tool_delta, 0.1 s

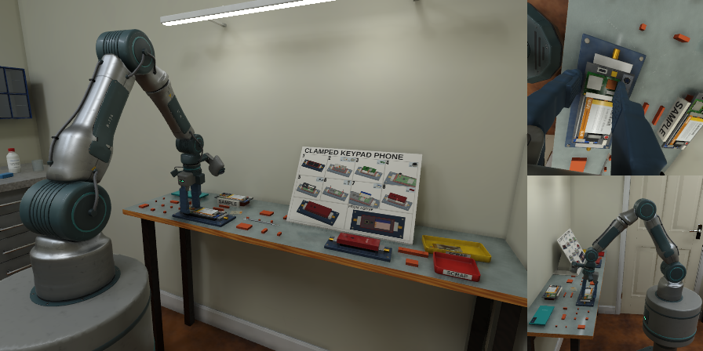R -263 364 1104, 0 99 16, 44 -15 89, 50. Base. Camera 405, 0 22 98, 100 -1 0

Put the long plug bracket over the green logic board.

R499500500500500500505
